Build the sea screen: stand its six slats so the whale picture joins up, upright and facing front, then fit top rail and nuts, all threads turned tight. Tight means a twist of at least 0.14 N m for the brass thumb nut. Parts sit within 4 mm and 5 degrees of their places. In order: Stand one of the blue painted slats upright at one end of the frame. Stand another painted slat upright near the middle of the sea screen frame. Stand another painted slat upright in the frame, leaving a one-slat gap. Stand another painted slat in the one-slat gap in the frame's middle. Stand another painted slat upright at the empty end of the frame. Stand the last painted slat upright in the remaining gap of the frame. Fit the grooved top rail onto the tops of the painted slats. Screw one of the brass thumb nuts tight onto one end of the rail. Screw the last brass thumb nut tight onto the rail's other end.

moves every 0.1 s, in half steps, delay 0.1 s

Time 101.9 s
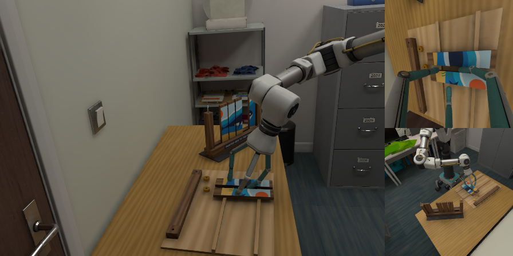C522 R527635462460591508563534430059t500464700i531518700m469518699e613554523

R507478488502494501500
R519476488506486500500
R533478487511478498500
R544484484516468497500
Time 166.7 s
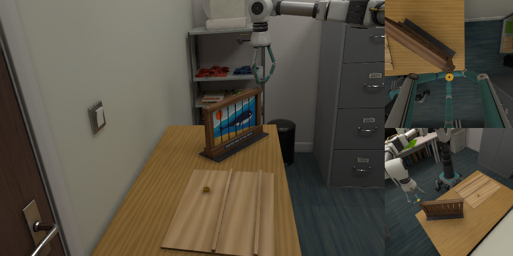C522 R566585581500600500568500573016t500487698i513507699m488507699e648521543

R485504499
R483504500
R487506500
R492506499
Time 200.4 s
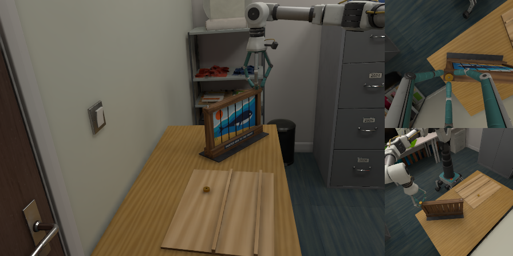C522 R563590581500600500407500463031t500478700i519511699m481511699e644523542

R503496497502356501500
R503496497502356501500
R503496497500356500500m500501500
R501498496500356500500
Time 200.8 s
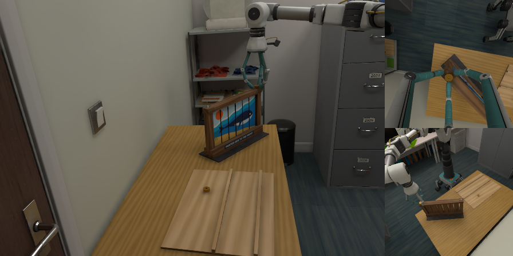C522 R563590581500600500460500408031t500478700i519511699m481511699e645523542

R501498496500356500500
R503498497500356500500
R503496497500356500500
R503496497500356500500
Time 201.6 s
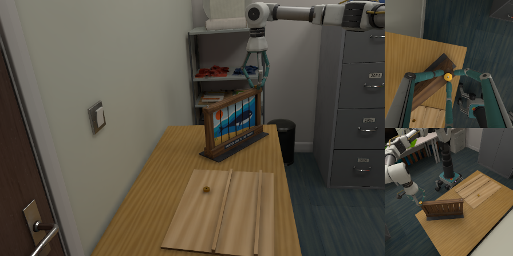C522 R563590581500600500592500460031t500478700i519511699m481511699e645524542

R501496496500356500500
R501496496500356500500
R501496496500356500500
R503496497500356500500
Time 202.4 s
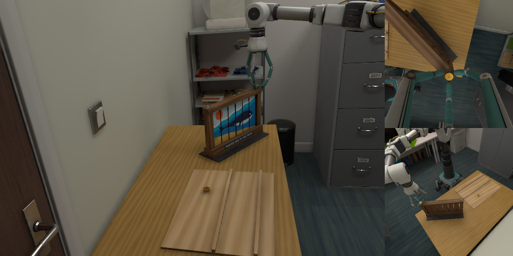C522 R563590581500600500542500591031t500478700i519511699m481511699e645524542

hold
Rt500503500i498499500m502499500
Rt500509500i493496500m507496500
Rt500513500i490494500m510494500
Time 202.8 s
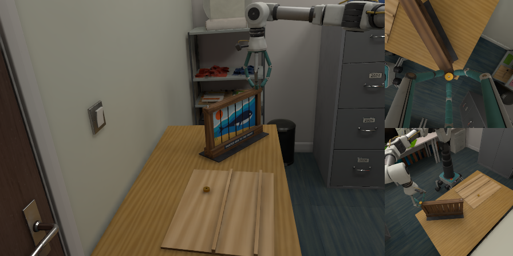C522 R563590581500600500526500597028t500480700i518510699m482511699e645524542

Rt500506500i491495500m509494500
R503498497t500504498i496497498m502499499
Rt500509495i489493494m508495495
Rt500513495i485491493m512493494
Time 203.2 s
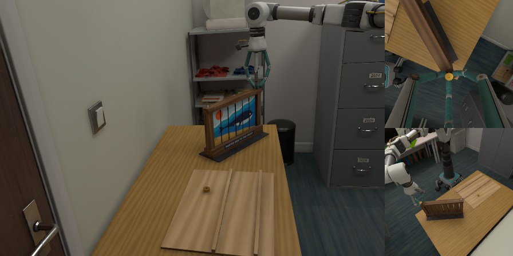C522 R563590581500600500526500597018t500485700i514508700m488507700e645524542

Rt500510496i488493495m509495496
R503496497500508500500t500509497
R503496497500544500500
R503496497500588500500
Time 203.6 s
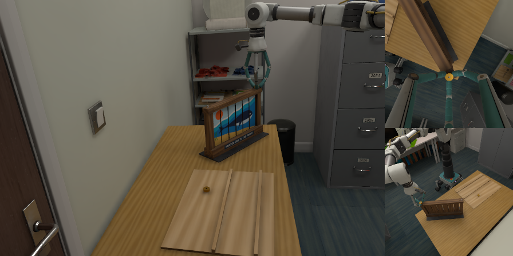C522 R563590581500600500528500596017t500486699i514508699m488507699e645524542

R503496497500620500500
R503496497502636501500
R503496497502642501500i486496495m506492497e496496500
R503496499502638501500
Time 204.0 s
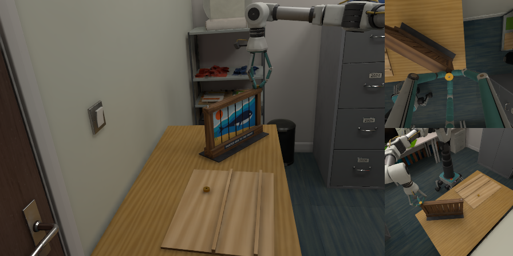C522 R563590581500600500579500561017t500486699i515506699m490510698e645524542

R503496499499602502500i485498495m504490497
R503496497499560502500t500511496i484497495m507489496
Rt500512496i483496494m508488495
Rt500514496i482494494m510486495
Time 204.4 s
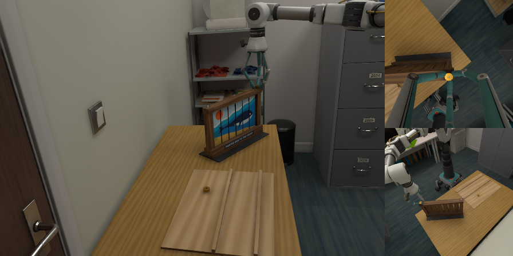C522 R563590581500600500599500513016t500486699i513507699m490509698e645523543

hold
Ri482495494m509486495
R503496499500506500500t500516495i480494493m511484494
R503496499500528500500t500517494i478493492m513483493
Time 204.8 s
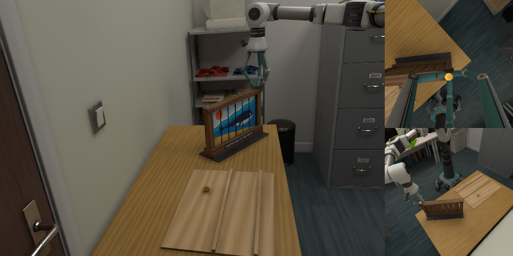C522 R563590581500600500599500511016t500486699i513507699m490508698e645523543

R503496497500556500500
R503496497500576500500m513482492
R503496497500582500500
R503496497500562500500
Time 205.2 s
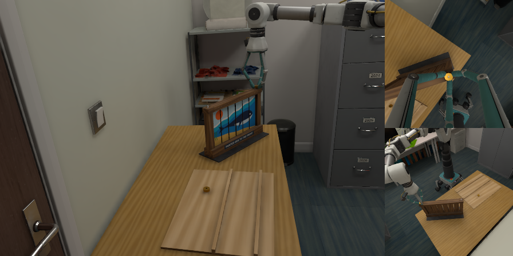C522 R563590581500600500598500483015t500485699i512507699m490508698e645523543

hold
Ri478493492m512481493
hold
R503496499500504500500i477494492m511479493
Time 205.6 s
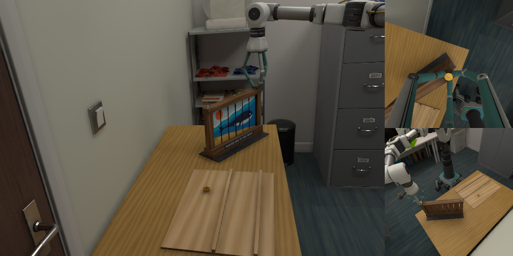C522 R563590581500600500593500463015t500485699i513506699m490509698e645523543

hold
hold
Rt500513495i483496494m508484494
Rt500505498i494499498m503494498
Rt500499500i501500500m499500500
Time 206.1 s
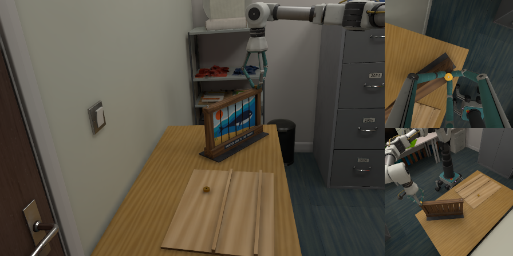C522 R563590581500600500593500462016t500485699i512506699m490509698e645523543

Rt500499500i501501500m499500500
R503496497t500498500i501501500m498500500
Rt500498500i502502500m498500500
Rt500495500i505503500m494502500
Rt500495500i505503500m493502500
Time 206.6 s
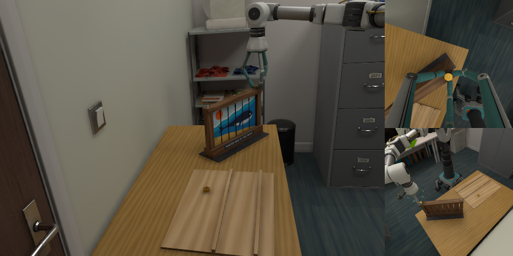C522 R563590581500600500592500462021t500482699i515507699m488510699e645523543

Ri504503500
hold
hold
Rm499499500
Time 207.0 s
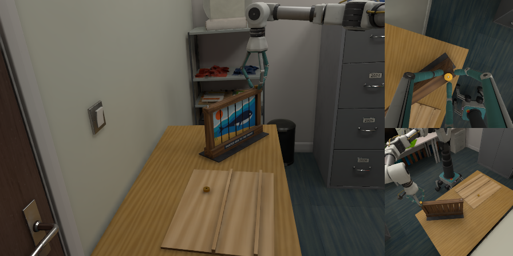C522 R563590581500600500592500462034t500477699i520511699m480512699e645523543

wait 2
R503490497i500500501m500500501
R501482496
R500470489500496500500
R496464477500492500500
R487464455500486500500
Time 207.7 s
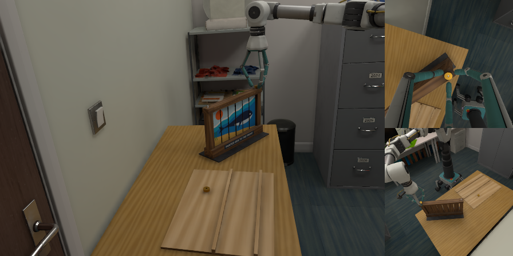C522 R563588581500600500592500462034t500477699i520511700m480512700e645523543

R480470433500478500500
R471484406500468500500
R463496386500460500500
R458504371500456500500
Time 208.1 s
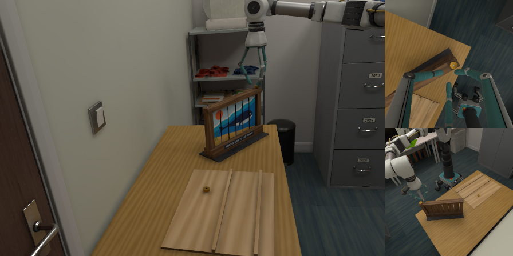C522 R560584572500600500596500472034t500477699i520511700m480512700e645522542

R457506364500454500500
R457510362500454500500
R455516364500452500500
R454526366500452500500
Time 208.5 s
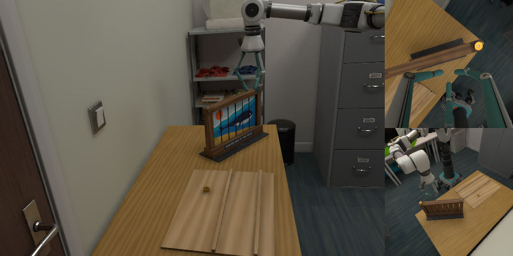C522 R553585552500600501600500496034t500477699i520511700m480512700e642524542

R450534370498452499500
R450542375498454499500
R449546379498456499500
R448552381500456500500e433530473
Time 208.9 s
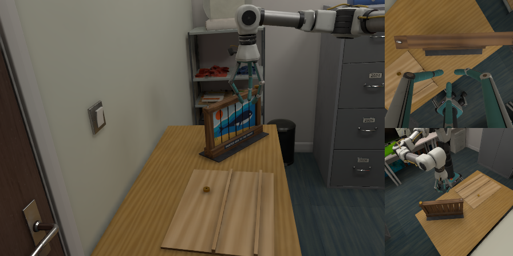C522 R545590531500600500597500523034t500477699i520511700m480512700e633529539

R447554380499454502500e433536469
R441556382499454502500e429538463
R437558387499452502500e424540457
R433562394500452500500
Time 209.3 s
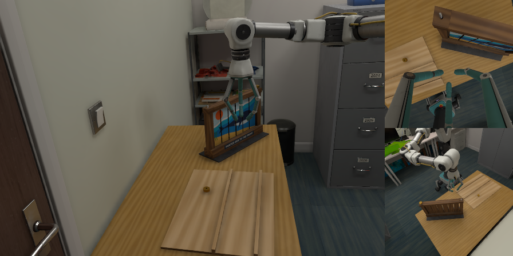C522 R536599513500600500589500546034t500477699i520511700m480512700e622535535

R429564399500452500500
R424568401499452502500
R423570403499452502500
R422570405499450502500
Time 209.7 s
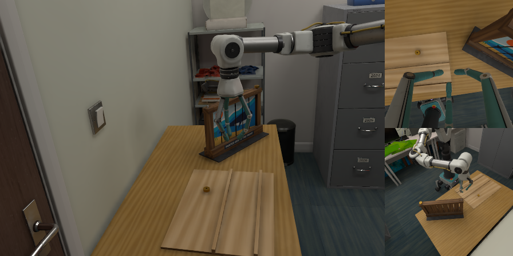C522 R525610497501600500574500568034t500477699i520511700m480512700e609541526

R422568407501450503500
R423568409501452503500
R429566416501456503500
R440564426501462503500
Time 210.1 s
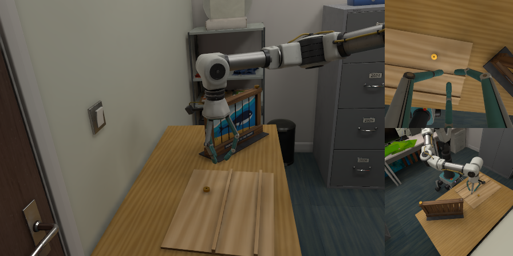C522 R512622482501600500553500585034t500477699i520511700m480512700e596546513

R452558440499470502500
R469546458499480502500
R481534476500488500500
hold
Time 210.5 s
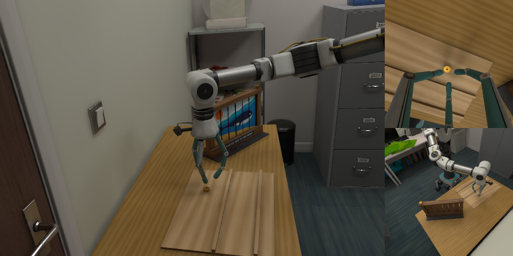C522 R503631472500600500536500593034t500477699i520511700m480512700e587550502

hold
hold
hold
hold
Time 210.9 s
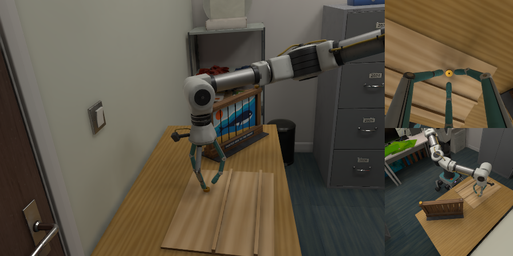C522 R502634470500600500534500594034t500477699i520511700m480512700e586551499

R503498499
hold
R503498499
R502498501
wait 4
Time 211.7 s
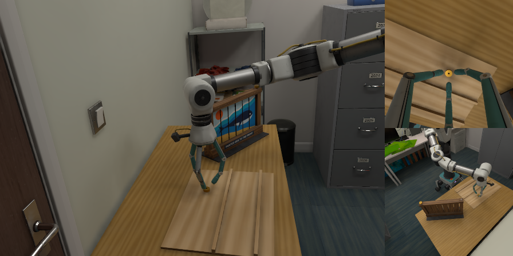C522 R502635471500600500534500594034t500477699i520511700m480512700e586551499

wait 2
R501500496
R501506496501498503500
R501514496
R503520497
R503522497
R503522497
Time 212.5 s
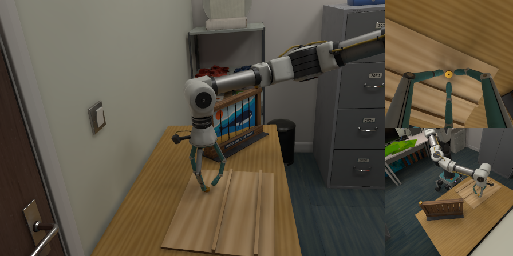C522 R502637471500600500533500594034t500477699i520511700m480512700e586552499

R503516499
R503512499
hold
hold
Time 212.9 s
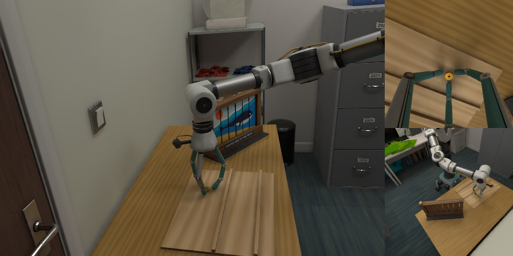C522 R502640471499600500533500594034t500477699i520511700m480512700e586553499

hold
Rt500502500i497499500m503498500
Rt500508500i492496500m508495500
Rt500511500i489494500m511494500
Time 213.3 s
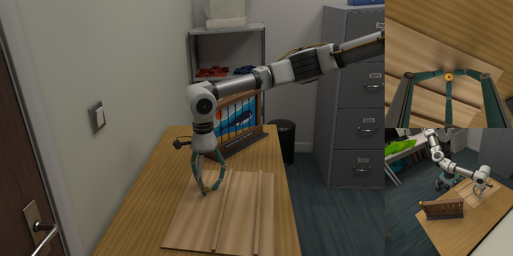C522 R502641470499600500533500594030t500478699i519511700m482510700e586553498

Rt500511500i490494500m505497500
R501498498t500501500i498499499m502499499
Rt500504498i492495496m509495496
Rt500509495i486491493m516491493
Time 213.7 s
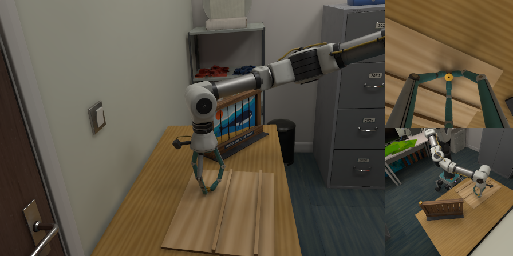C522 R502640470499600500533500594018t500485700i513508700m486508700e586553498

Ri487492495m514492495
Rt500509497m513493495
Rm512492495
hold
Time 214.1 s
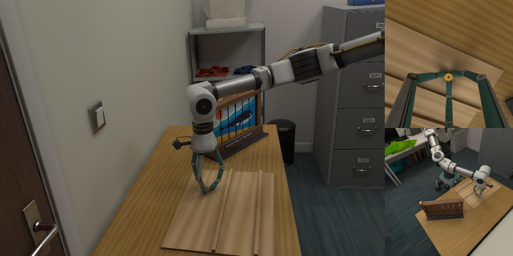C522 R502641470499600500533500594016t500485699i512507699m488507699e586554498

Rt500510497i487492495
Rm513492495
Rt500511497i486492495m513491495
hold
Ri486491494m514491494
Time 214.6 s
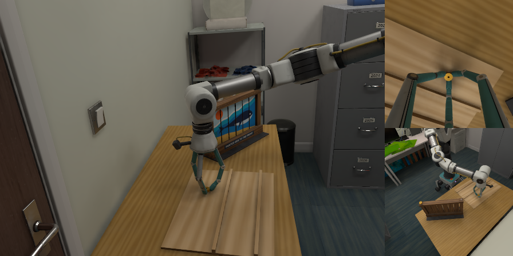C522 R502641470499600500533500594016t500485699i512507699m488507699e586554498

R503492499t500512496i485491494m514490494
R503484499
R504466501m515490494
R505446508
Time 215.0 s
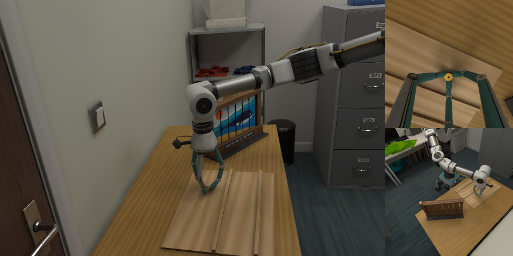C522 R502640470499600500533500594016t500485699i512507699m488507699e586553498

R508424524t500513496i484490494
R510408542500502500500i484489493m516489493
R514400565500504500500
R520400584
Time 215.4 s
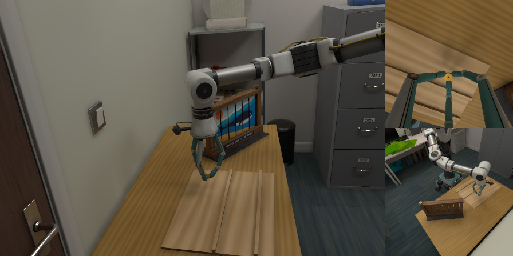C522 R503628475499600500534500594016t500485699i512507699m488507699e588549503

R522398596501504498500
R524400601501504498500
R523398605500504500500
R524398607500504500500
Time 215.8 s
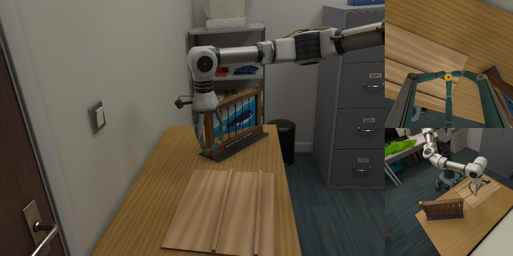C522 R506613490500600500536500593016t500485699i512507699m488507699e592542511

R524398607500506500500
R523402609
R521406610501506498500
R518412611
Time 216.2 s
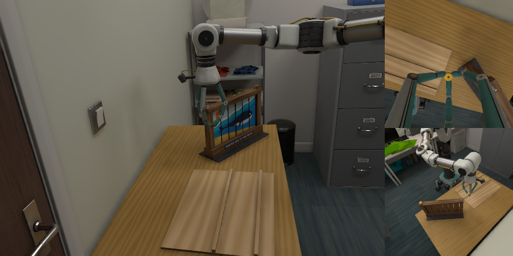C522 R509598508499600500538500592016t500485699i512507699m488507699e598534519

R517422604500504500500
R517434598500504500500
R513456580500504500500
R512476560
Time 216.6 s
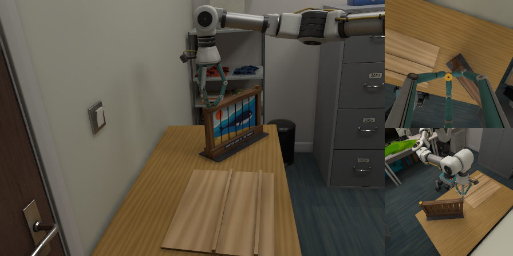C522 R511586525500600499540501591016t500485699i512507699m488507699e600528522

R508496535
R504504517i484489493m515488493
hold
hold
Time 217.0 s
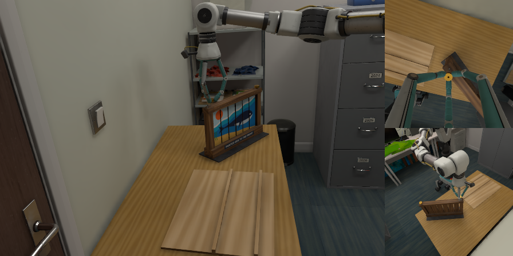C522 R512585531500600499541501591016t500485699i512507699m488506699e601526522

hold
R503498497
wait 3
Ri485488493
hold
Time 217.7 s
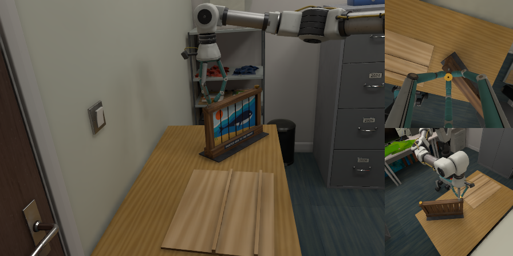C522 R512586531500600500541500591016t500485699i512507699m488506699e601526522

R503494497
hold
hold
R498498495
R493500495
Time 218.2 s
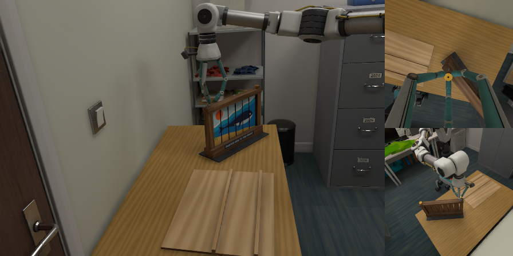C522 R512586531500600500541500591016t500485699i512506699m488506699e601526522

R487502495
R484502498
R486504497
R493504497
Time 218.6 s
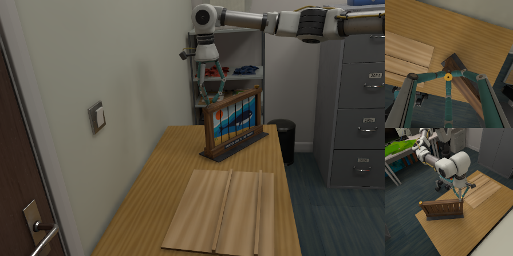C522 R510586531500600499541500591016t500485699i512506699m488506699e599526521

R499504497
R501504498502494501500
R501502498502464501500
R501500496500430500500
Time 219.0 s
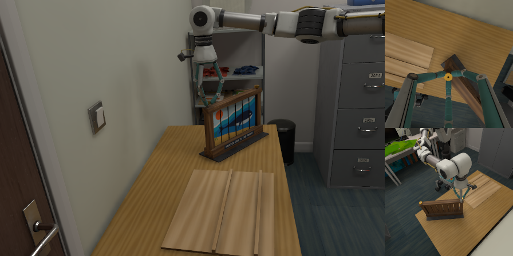C522 R509587531500600500541500591016t500485699i512506699m488506699e597526520

R501498496500402500500
R501498496500390500500
R501498496500384500500
R501500496500382500500
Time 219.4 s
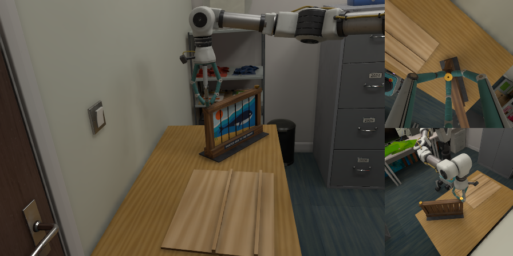C522 R508588531500600500498500600016t500485699i512506699m488506699e597526519

R501498496500382500500
R504498495500388500500
R504496495500418500500
R503496497500452500500
